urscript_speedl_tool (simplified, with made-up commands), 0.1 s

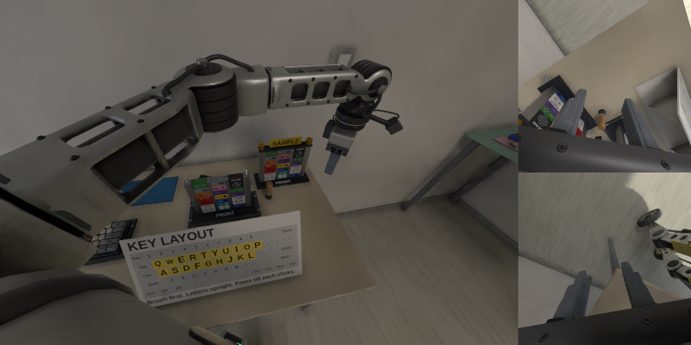R 443 296 40, 0 100 0, -64 0 -77, 44. L 201 317 351, 0 100 0, -54 0 -84, 48. Base. Head 19 45. Camera 556, 0 71 71, 100 0 0

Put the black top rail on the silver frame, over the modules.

right: speedl(in_tool([0.000, 0.000, 0.000, 0.00, 0.00, 0.00]), a=5)
right: rq_move(153)
left: speedl(in_tool([-0.083, 0.017, -0.009, 0.00, 0.00, -0.08]), a=5)
left: rq_move(144)
set_base([0.000, 0.000, 0.00])
set_head([0.00, 0.00])
